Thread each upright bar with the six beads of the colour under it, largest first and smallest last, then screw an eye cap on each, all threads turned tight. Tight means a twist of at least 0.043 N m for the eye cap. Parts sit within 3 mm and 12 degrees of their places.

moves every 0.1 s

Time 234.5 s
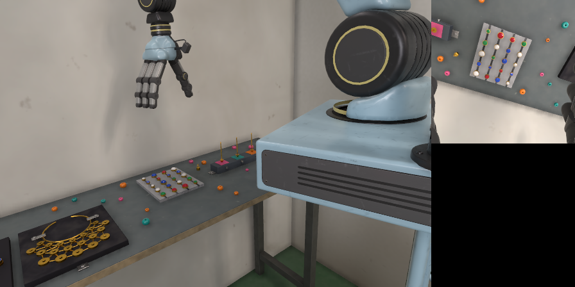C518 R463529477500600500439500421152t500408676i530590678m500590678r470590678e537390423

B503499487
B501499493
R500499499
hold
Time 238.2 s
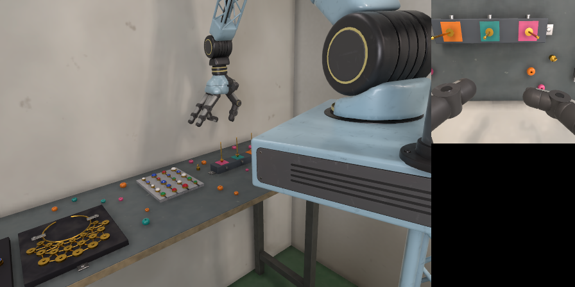C518 R505565533500600499416500446050t500458668i530625657m500531660r470625657e542412463

R521521525501506500500t500508492m500499499
R520520525501505500500t500500503i500497503m500496499r500497503
R520520525501505500500t500495504i500501500m500500499r500501500
R521521526500505500500t500499498m500501500
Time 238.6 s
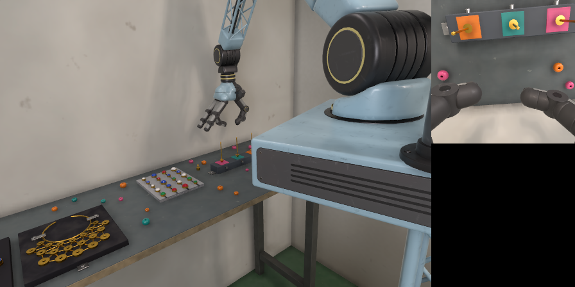C518 R512574543500600500412500452043t500463662i530624658m500529660r470624658e544419471

R521522525500505500500t500503495i500501499r500501499
R521522525501505500500t500505496
R521521524501505501500t500501500i500499500m500497500r500499500
R521522524501505501500t500499500i500502498m500500501r500501498
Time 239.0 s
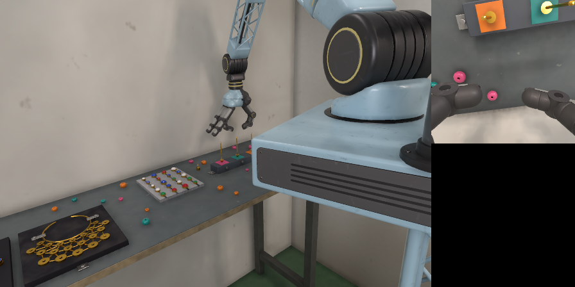C518 R520583554500600499409500459041t500466658i530622659m500530660r470622659e547428480

R521522525501505500500t500502500e505523518
R520523525501504500500t500502499i500503497r500503497e503525517
R519523524501504500500i500505496m500501500r500503497e505525517
R520524522500504500500r500503497
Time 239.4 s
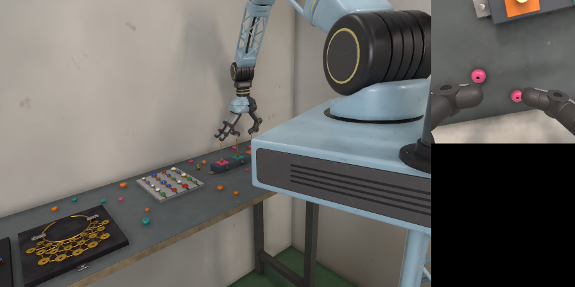C518 R528592564500600500406500465040t500466658i530621660m500530660r470619662e549438487

R516521519500503500500r500506495
R511518514501502500500i500503497
R507513509501502500500
R505509505
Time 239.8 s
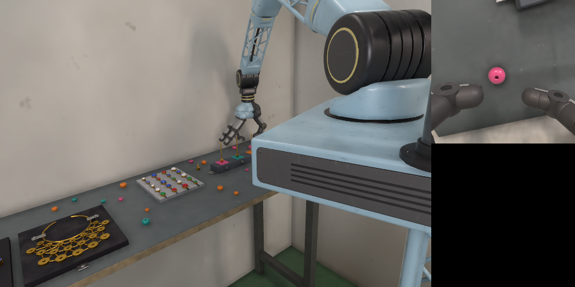C518 R533599570500600500405500468040t500467658i530623659m500531660r470623658e551446492

R502505502i500503497
R500502500
hold
hold
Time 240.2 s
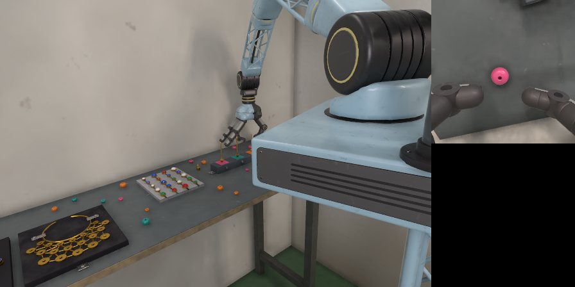C518 R534601571500600500405500469040t500467658i530622659m500531660r470624657e551447493

hold
R502511498t500504500i500503498m500496500
R503520497t500506500m500495500
R503523497m500495500
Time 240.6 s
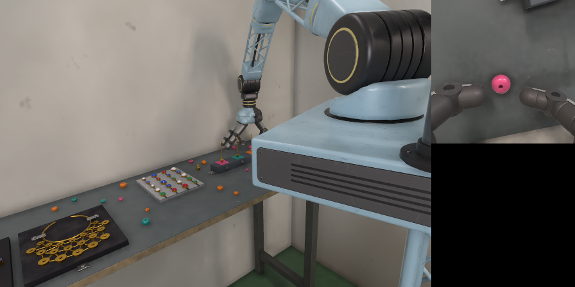C518 R534606570500600500405500469034t500470658i530624658m500527660r470624657e552450494

R501514499t500504500m500495500
R500507499t500503500m500495500
Rm500495500
Rt500503500m500495500
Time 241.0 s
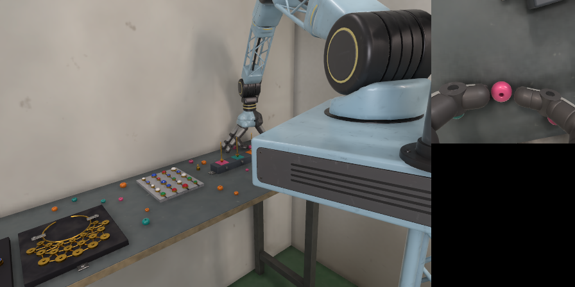C518 R534609570500600500405500469025t500473658i530625657m500522660r470624657e551452495

Rt500504500m500495500
Rt500504500m500495500
Rt500504500m500495500
Rt500504500m500495500
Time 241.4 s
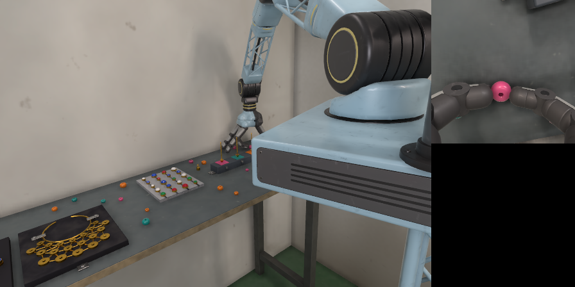C518 R534609570500600500405500469016t500477659i530625657m500516661r470624657e551452495

Rt500500499m500499499
Rt500501498i500497503m500496497r500498501
R500495500t500502497i500493506m500494496r500493505
R500486500i500493506m500495497r500492506
R497471496t500504499i500492506r500492506
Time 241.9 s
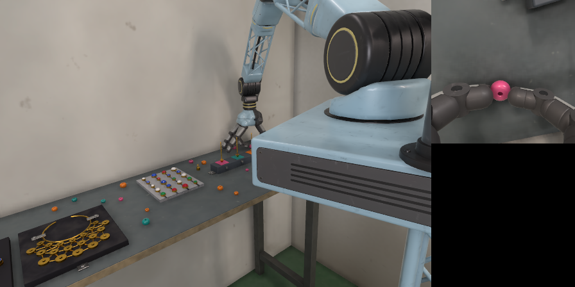C518 R534606570500600500405500469015t500477657i530619661m500515659r470619662e552451495

R493458489t500504499i500492506m500495498r500492506
R487450479i500492506r500492505
R482452470500499500500i500492505m500494498r500492505
R478459463500492499500t500504498i500492505r500492505
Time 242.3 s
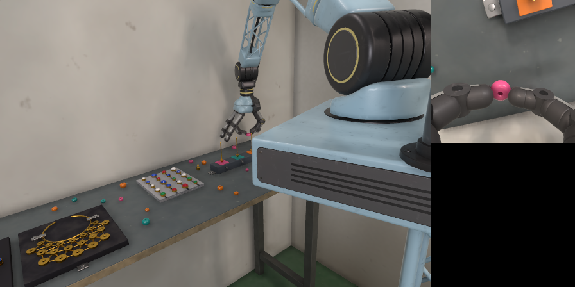C518 R530589563499600501405500468015t500477658i530610668m500515660r470609668e551435485

R475465460499480499500i500492505r500492505
R472470456499469499500i500492505r500492504
R471474455499462500500i500492504r500492504
R471478453499459500500r500493504
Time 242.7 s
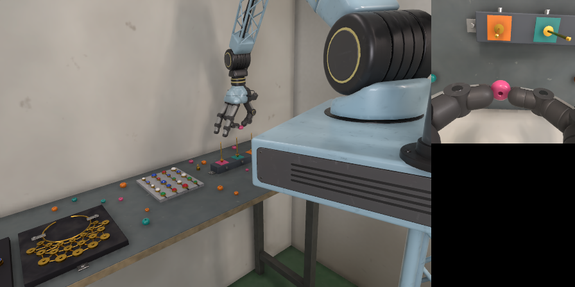C518 R520576545500600501423501436015t500477658i530601674m500515660r470600673e550420474

R470481452499457500500
R469485450499457500500i500496502r500496502e500478478
R468489450500458500500e498481479
R471493454500464500500
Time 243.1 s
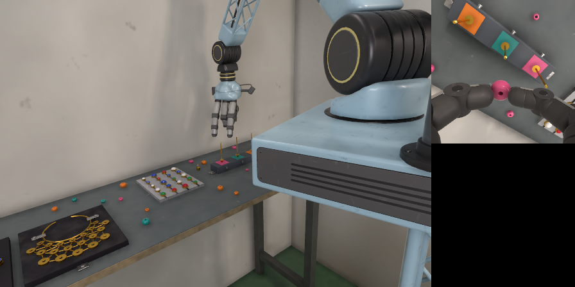C518 R509569525500600501472501404015t500477658i530596676m500515660r470594676e551410465

R476498461499472500500
R483503472499480500500
R489508483499487500500
R494508492499493500500
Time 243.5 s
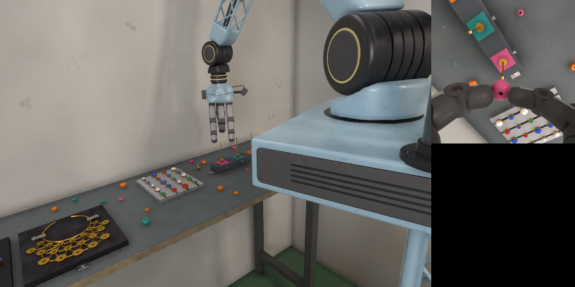C518 R502570513500600501504501400015t500477658i530595677m500515660r470594676e550408462

R498504497
hold
hold
R499507501
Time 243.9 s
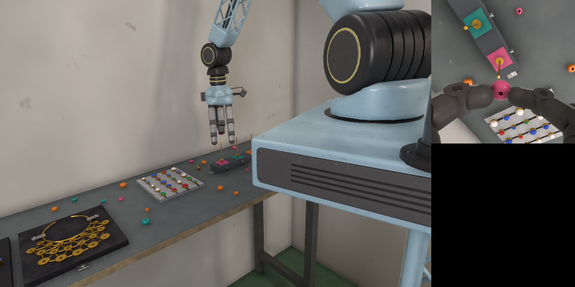C518 R501571512500600500506500400015t500477658i530594677m500515660r470594676e550409462

R497514502
R497516503
R497512502
R499510501
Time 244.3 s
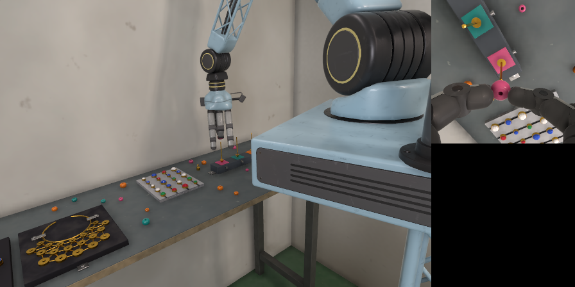C518 R500576513500600500506500400015t500477658i530594677m500515660r470594676e548412466

R499510500
R500509500
R500506500
R500505500
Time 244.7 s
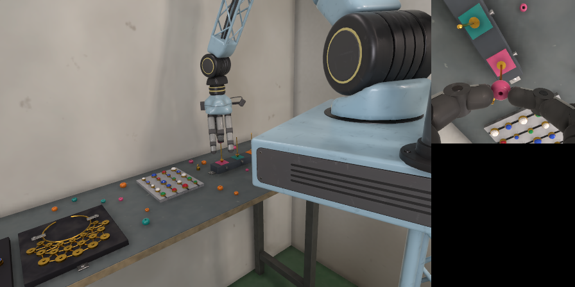C518 R500580512500600500506500400015t500477658i530594677m500515660r470594676e546414467

R500507500
R500515500
R500523500
R500531500
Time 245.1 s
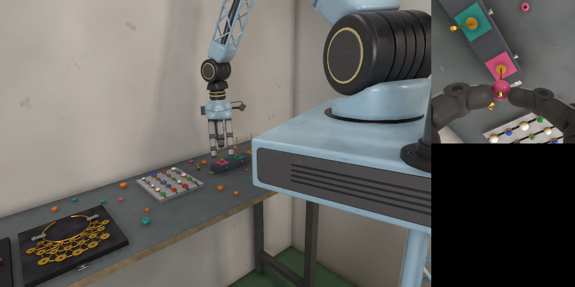C518 R500585513500600500506500400015t500477658i530594677m500515660r470594676e544418470

R500533500
R499528500
R500519500
R500509500
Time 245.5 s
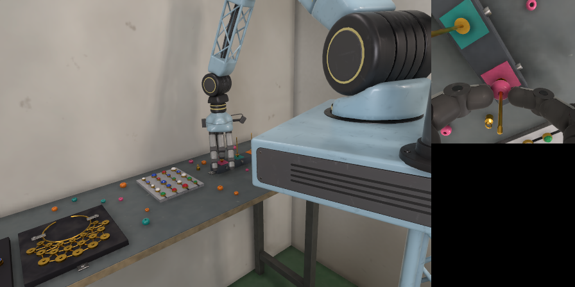C518 R500596513500600499506499400015t500477658i530594677m500515660r470594676e540425476

R500503500
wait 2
R500501500t500502499m500497498
Rt500500501m500499500
R500500500t500499500m500501500
R500498500
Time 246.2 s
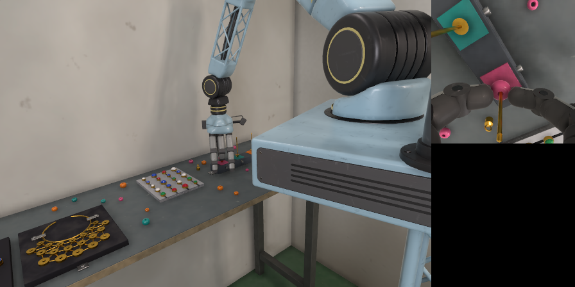C518 R500598513500600500506500400015t500477658i530594677m500515660r470594676e540426476

R500490499t500498500m500502500
R500480499t500497500i500507497m500504500r500507497
R500463500t500495500i500517491m500508500r500517491
R502453504500502501500t500493500i500521487m500510500r500517491
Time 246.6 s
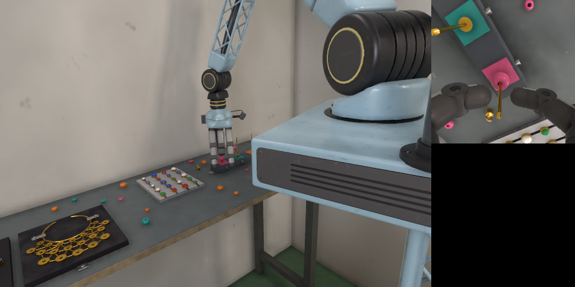C518 R500590512500600500506500400022t500475658i530601674m500519660r470600674e543421472

R507459522500506502500t500495500i500519487r500516490e524481488
R513476541499510503500t500498500i500513490r500515489e526499504
R517495555498513505500i500510492r500512490e527515519
R519505558498515506500r500509493e527524526
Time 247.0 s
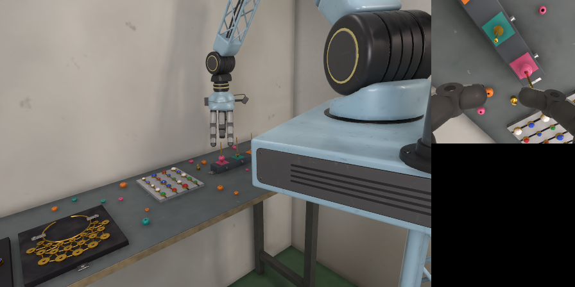C518 R503579526496600499494499400033t500470658i530621660m500527660r470620661e553418472

R519512556499516506500
R517516556500517506500r500502498
R517520555501517506500i500501499
R517523553501517506500
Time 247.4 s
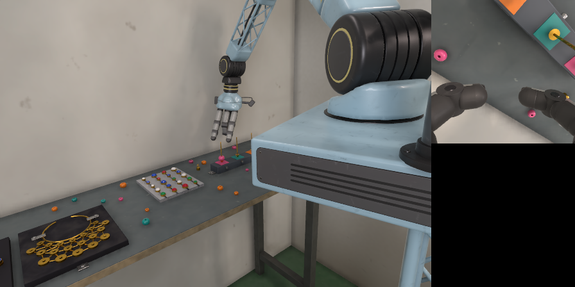C518 R509584549488599499471496404033t500471658i530624658m500527660r470622659e561430484

R516527550502516506500r500505496
R515531547502515506500r500505496
R512532537502512505500
R508530526502509504500
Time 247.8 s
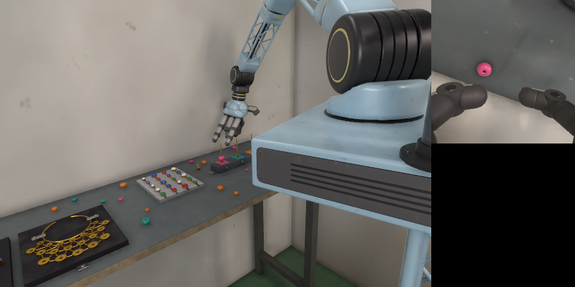C518 R515596568481598503453493412033t500471658i530624657m500527660r470624658e567446494

R503524514502506502500
R501517506502504501500
R500509501
hold
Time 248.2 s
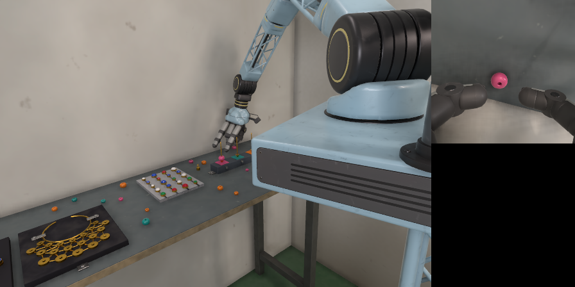C518 R515604571479598505448493415033t500471658i530624657m500527660r470625657e568452497

hold
hold
R500507501t500504500m500496500
R500514502t500505500m500495500
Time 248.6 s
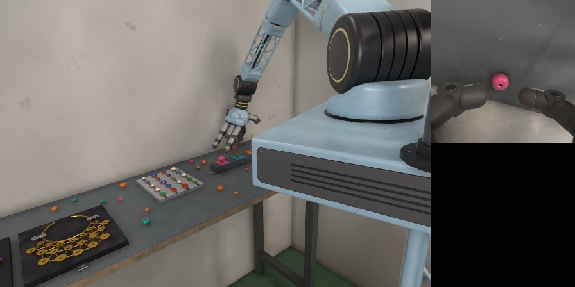C518 R515605572479598506448494415030t500472658i530624657m500526660r470625657e567453497

R500516502t500505500m500495500
R500511501t500504500m500495500
Rm500495500
Rt500503500m500495500
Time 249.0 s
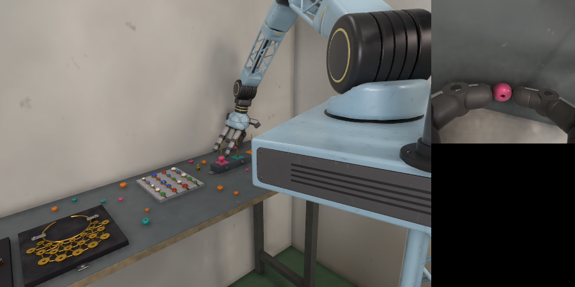C518 R515609572479598506448494415020t500476658i530624657m500520660r470625657e567457499

Rt500503500m500495500
Rt500504500m500495500
Rt500504500m500495500
Rt500500499i500499501m500498499r500499500
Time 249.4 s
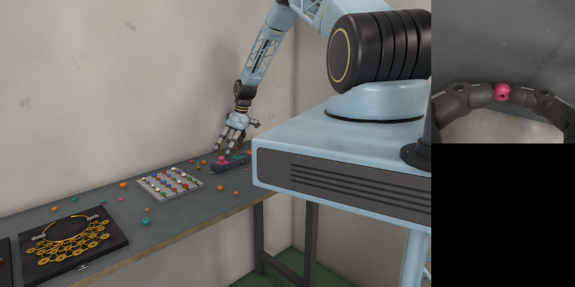C518 R515609572479598506448494415014t500479659i530624657m500516661r470625657e567456499

Rt500502498i500494505m500495497r500496503
R499496500i500493506r500493506
R499488500500499500500t500504498i500492506m500494497r500492506
R498475494500497500500i500492506r500492506
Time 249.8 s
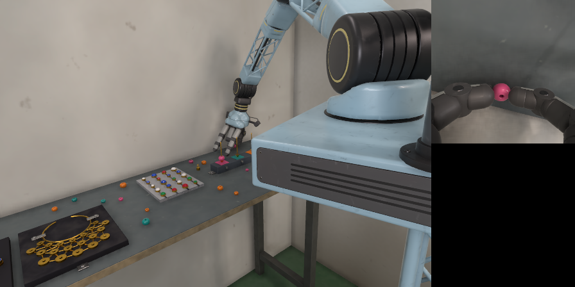C518 R515606572479598506449494414014t500478658i530617663m500516660r470617663e567455498

R497463485500493500500i500492506m500493497r500492506
R493458475500490500500i500492505r500492505
R490460467499488500500i500492505r500492505e503462480
R488465461499487500500i500492505r500492505
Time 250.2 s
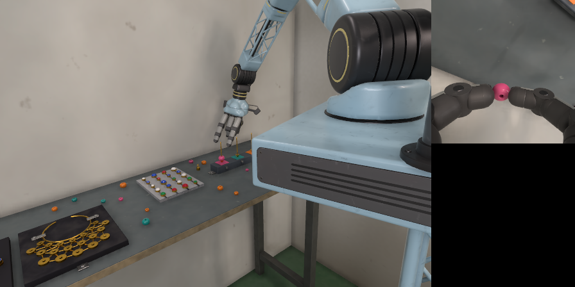C518 R513591561478598503461494408014t500478658i530607670m500516660r470608669e570442492

R487468458499486500500i500492505r500492505
R487472456499486500500i500492505r500492505
R487475455499486500500i500493504r500491504
R486478453499486500500
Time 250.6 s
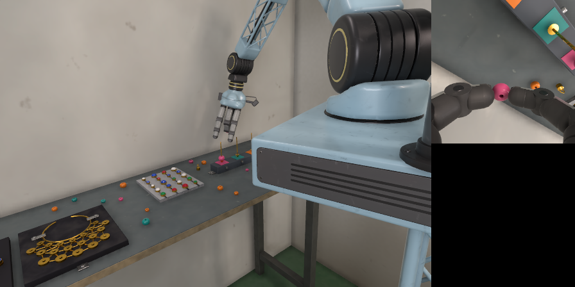C518 R508580544478598499479494402014t500478658i530599675m500516660r470598675e571428483

R485479452499485500500
R485481451499486500500r500498501
R485484451499487500500
R487489454499489500500
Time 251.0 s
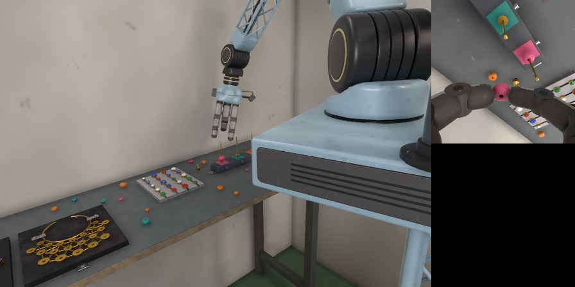C518 R504573526479598495496494400014t500478658i530597676m500516660r470595676e572418475

R489494461499491500500
R492500472499494500500
R494505483499496500500
R497506491
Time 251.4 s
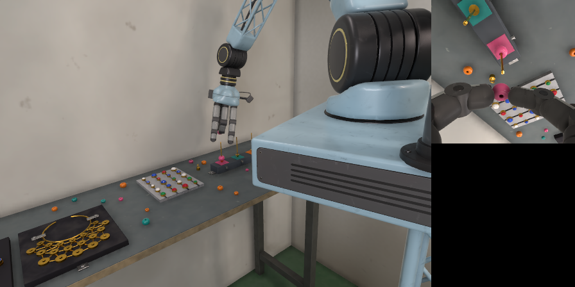C518 R501573513480598493505494400014t500478658i530597676m500516660r470595676e571415471

hold
hold
R500500500500499500500
hold
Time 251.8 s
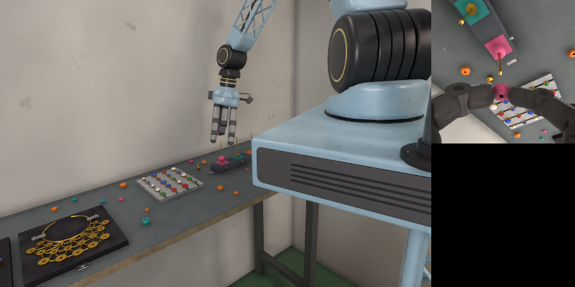C518 R501573513480598492506493400014t500478658i530597676m500516660r470594676e570415472

hold
R501507500
R501514499
R501516499
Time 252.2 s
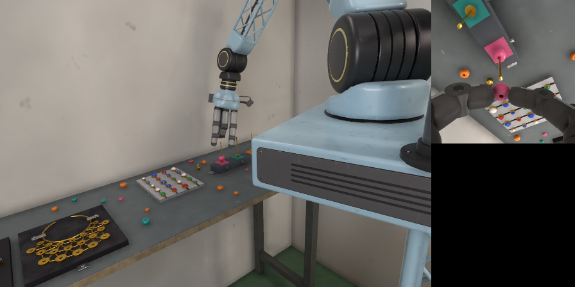C518 R501577513480598492507493400014t500478658i530597676m500516660r470594676e570417473

R500513500
R500508500
R500506500
R500505500
